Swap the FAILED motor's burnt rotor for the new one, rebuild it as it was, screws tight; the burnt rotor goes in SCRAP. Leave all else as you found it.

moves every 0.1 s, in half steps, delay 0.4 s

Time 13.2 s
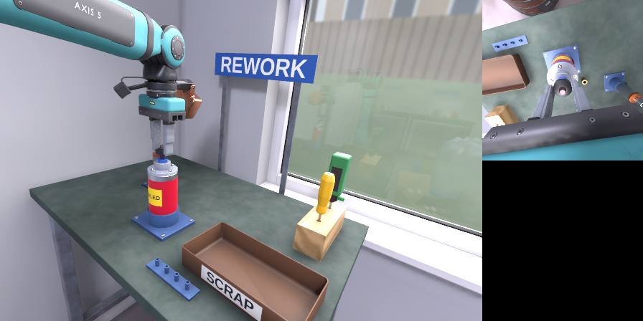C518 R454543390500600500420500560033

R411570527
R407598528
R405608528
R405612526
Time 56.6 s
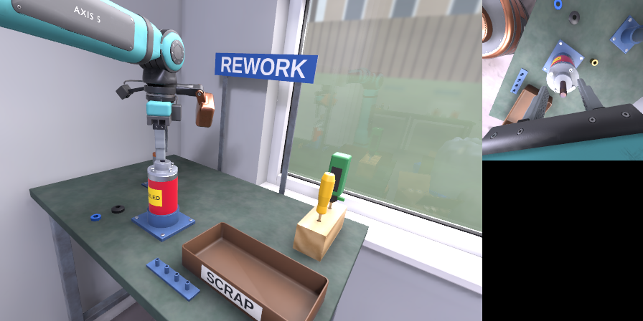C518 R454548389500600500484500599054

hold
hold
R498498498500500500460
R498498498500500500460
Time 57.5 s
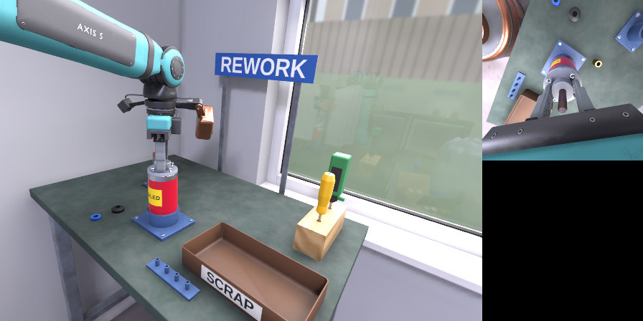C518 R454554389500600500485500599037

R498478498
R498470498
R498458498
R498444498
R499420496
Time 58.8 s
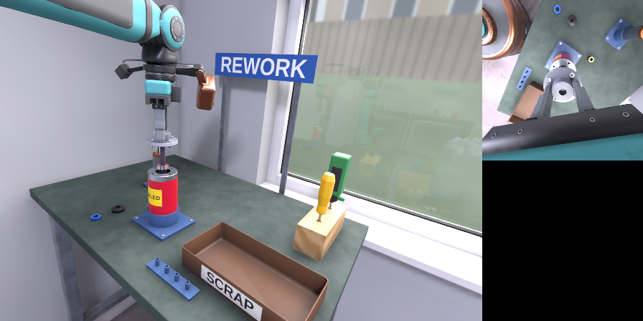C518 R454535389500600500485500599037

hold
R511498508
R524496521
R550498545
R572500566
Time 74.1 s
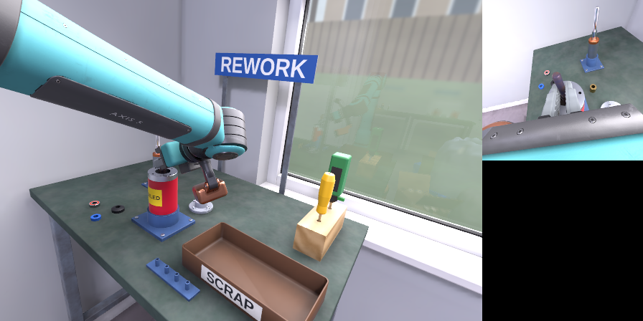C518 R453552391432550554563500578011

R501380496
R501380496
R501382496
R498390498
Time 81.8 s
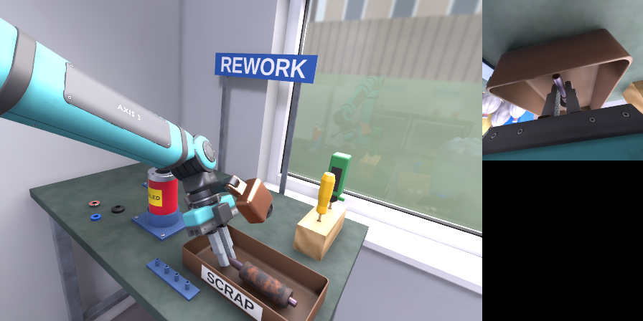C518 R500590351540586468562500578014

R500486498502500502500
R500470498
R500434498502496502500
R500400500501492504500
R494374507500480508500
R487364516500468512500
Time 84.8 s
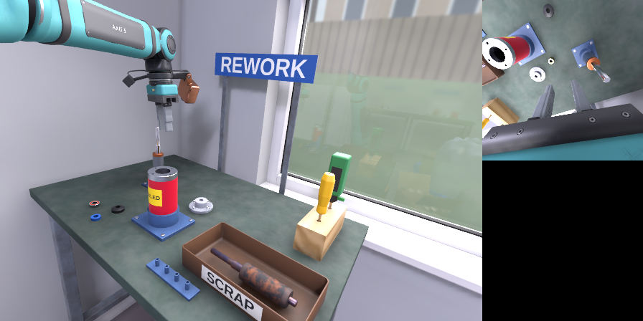C518 R444539432508600499434506575032

hold
hold
hold
R498496498
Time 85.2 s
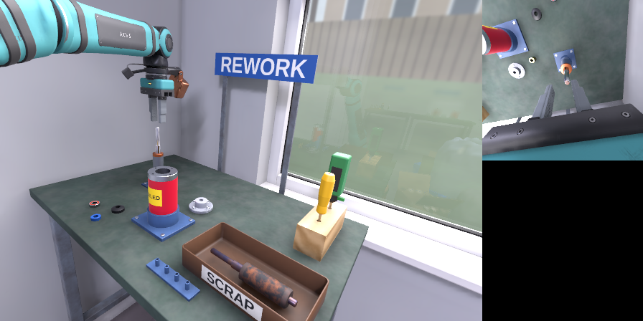C518 R435537445501600499420501561032

R498498498
R498506498
R498520498
R498544498
R498568498
R498576498
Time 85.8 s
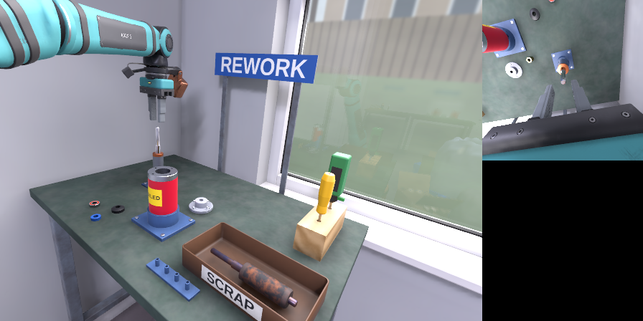C518 R434536445500600499420500560032

R498570498
R498554498
R498538498
R499522496
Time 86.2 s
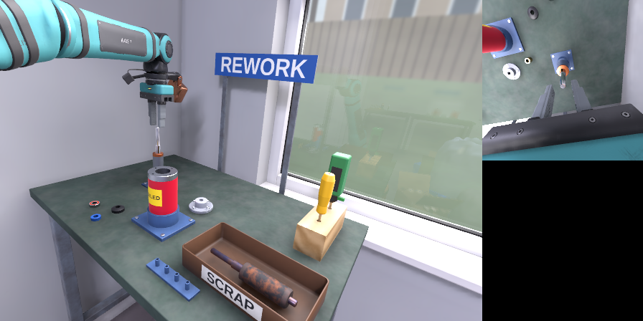C518 R434542446500600499420500560032

hold
hold
hold
R500496498500500500467
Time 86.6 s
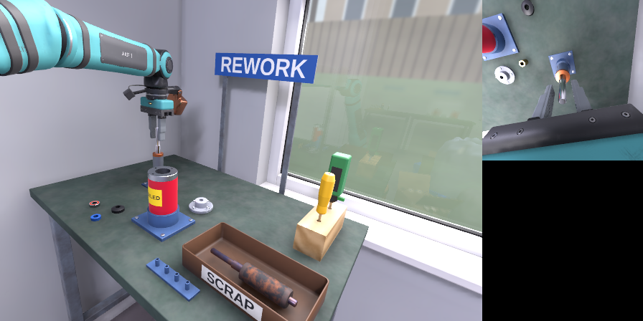C518 R434552446500600499420500560032

hold
hold
hold
hold
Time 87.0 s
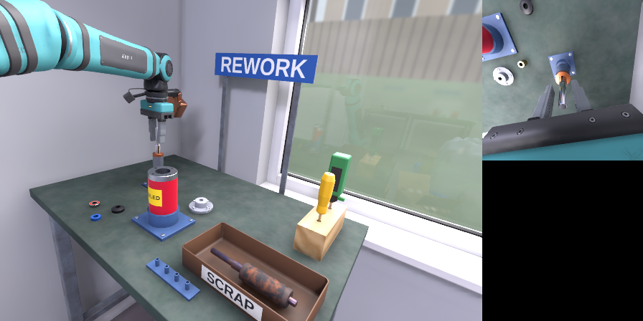C518 R434554445500600499420500560032

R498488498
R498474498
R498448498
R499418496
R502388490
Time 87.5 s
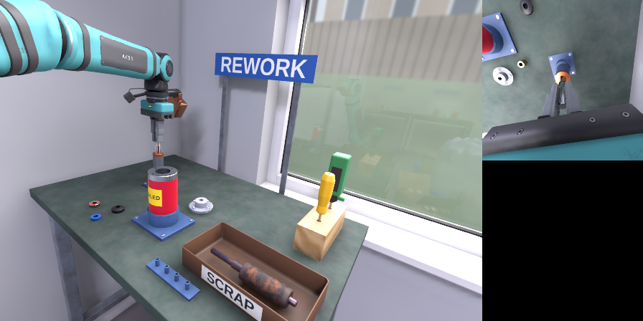C518 R434554446500600499420500560012

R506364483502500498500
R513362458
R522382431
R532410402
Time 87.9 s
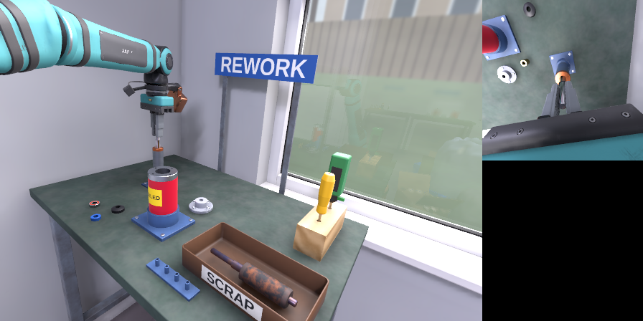C518 R434547446500600499420501560012

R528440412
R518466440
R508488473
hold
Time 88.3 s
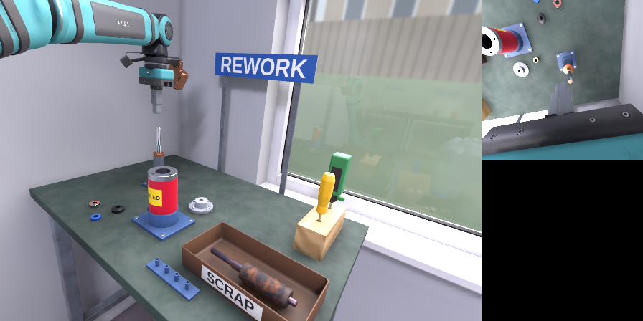C518 R437528439501600500420500560000

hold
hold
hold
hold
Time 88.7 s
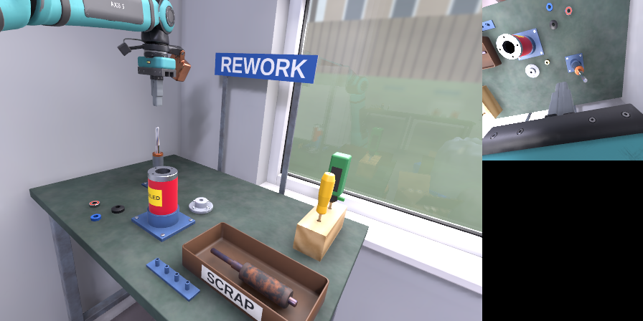C518 R440522430500600500420500560000

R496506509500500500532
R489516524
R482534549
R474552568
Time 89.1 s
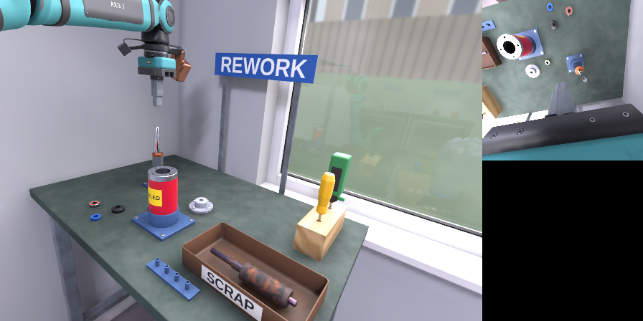C518 R440522430501600500420501560000

R473566574502500500500
R474576568
R483586545
R489594522
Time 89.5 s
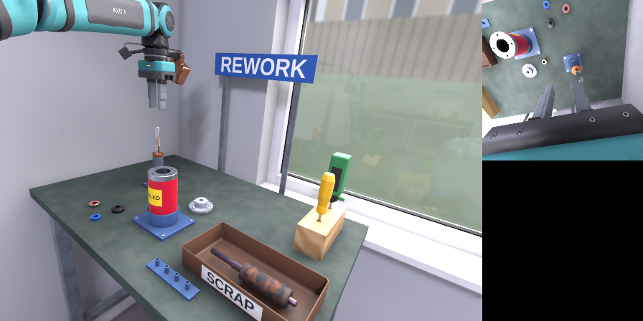C518 R438525435501600500420501560032

R497594505
R498584500
R498566498
R500546498
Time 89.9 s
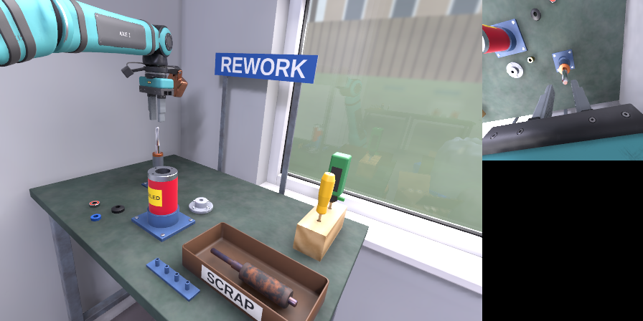C518 R434538445500600500420500560032

R500526498
hold
hold
R498498498
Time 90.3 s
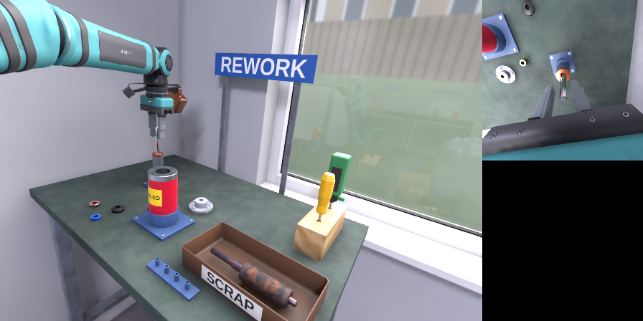C518 R434551446500600500420500560032

hold
hold
R498496498500500500468
hold
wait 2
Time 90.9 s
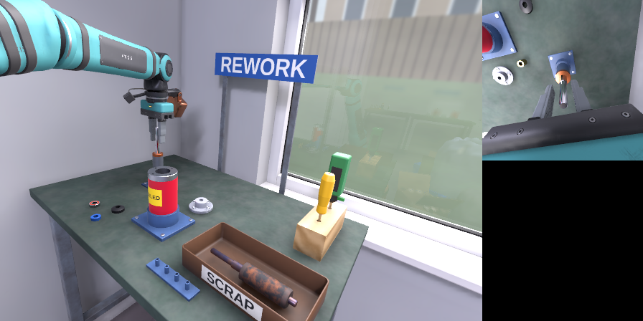C518 R434554446500600500420500560032

R501490496
R501480496
R501458496
R499430496
R499400494
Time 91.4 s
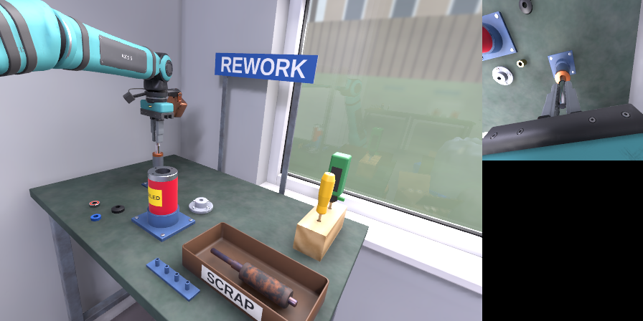C518 R434554446500600500420500560012

R500372488
R508362469
R518368442
R530388412
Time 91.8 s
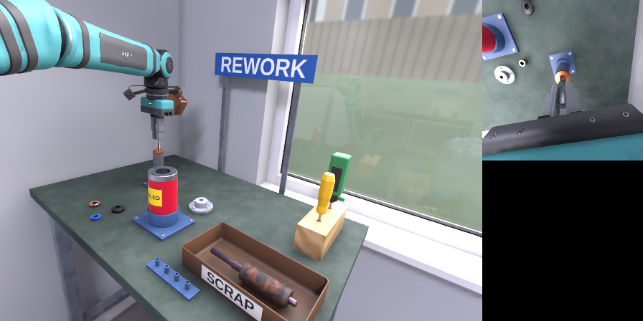C518 R434550446500600500420500560012

R537412387
R542430374
R544446366
R546452364
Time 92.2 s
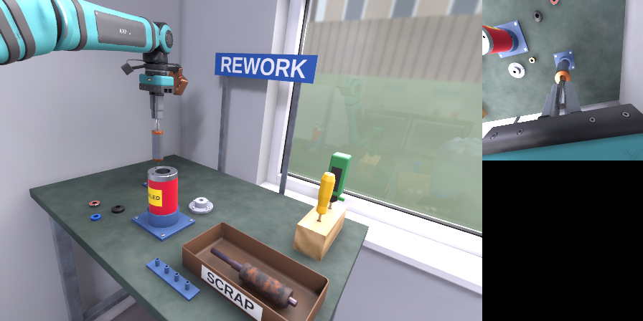C518 R435532442500600500420500560012

R546454364
R546456364
R546458364
R542464376
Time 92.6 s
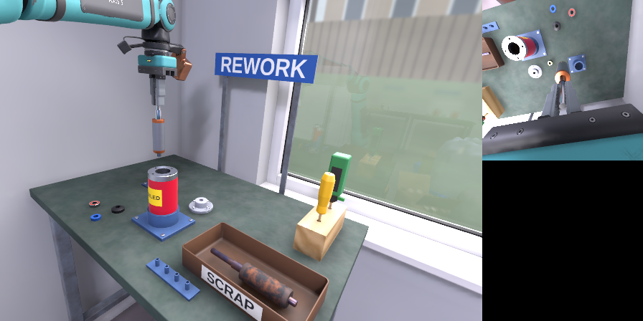C518 R442521424500600500420500560012

R534472395
R523488425
R513506458
R504514480
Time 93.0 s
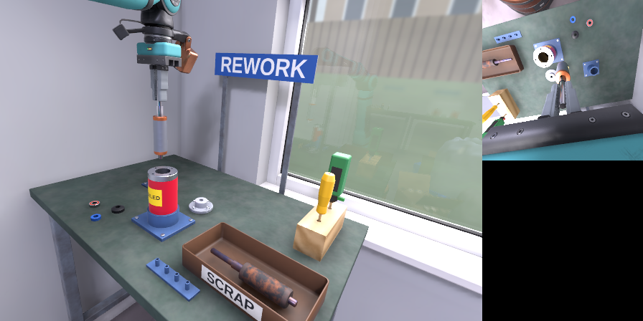C518 R449515404500600500420500560012

R502510492
hold
hold
hold
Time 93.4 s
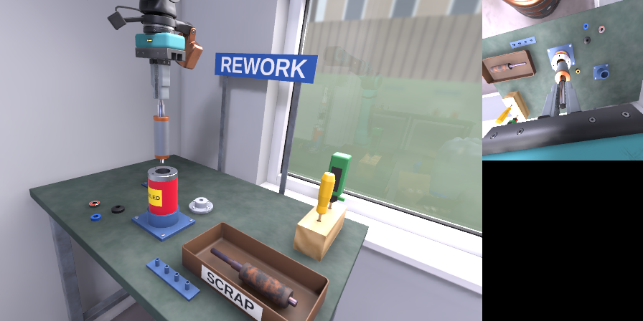C518 R454513390500600500420500560012

hold
R498500498
R500508498
R500520498
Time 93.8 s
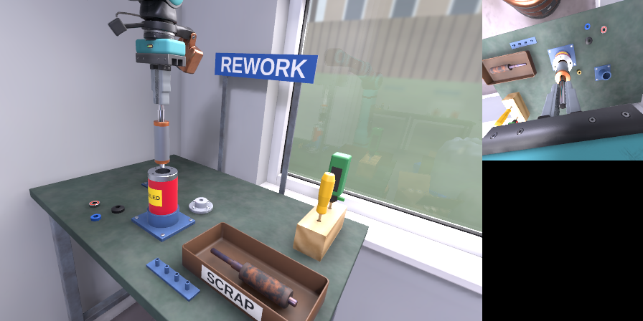C518 R454515389500600500420500560012

R501526496
R499528496
R499526496
R498522498
R498520498
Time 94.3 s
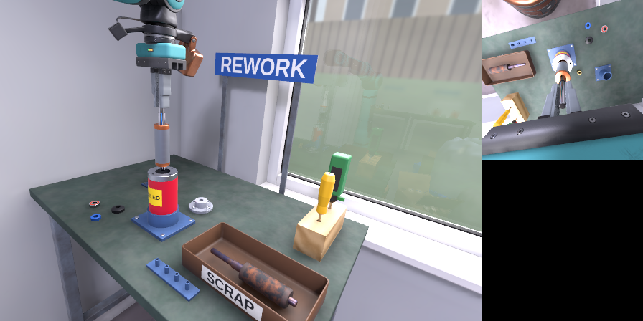C518 R455518390500600500420500560012

hold
hold
R499496496
hold
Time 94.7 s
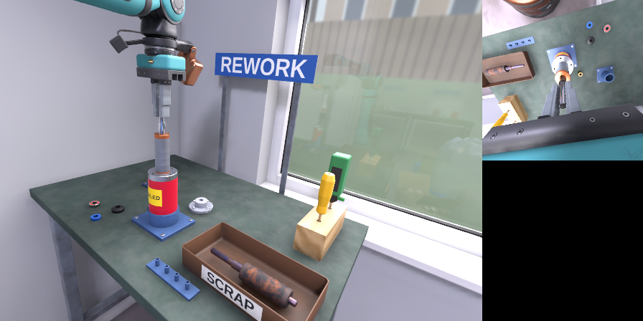C518 R455523390500600500420500560012

hold
hold
R498506498
R498522498
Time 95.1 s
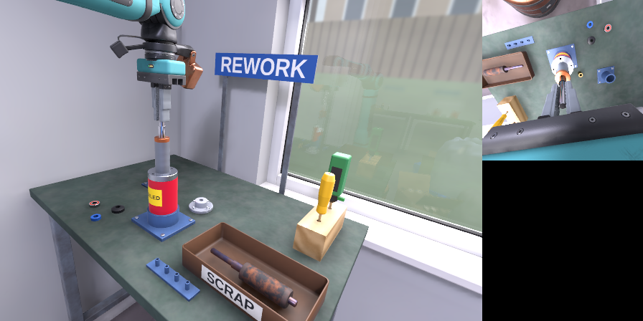C518 R455525390500600500420500560012

R498544498
R500562498
R501574496
R501580496
R499576496
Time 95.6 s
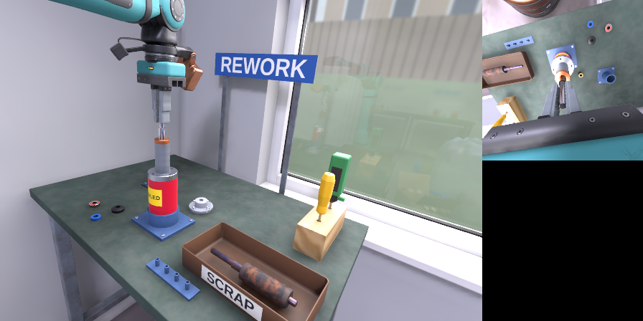C518 R454527390500600500420500560012

R499568496
R499554496
R498542498
R498532498
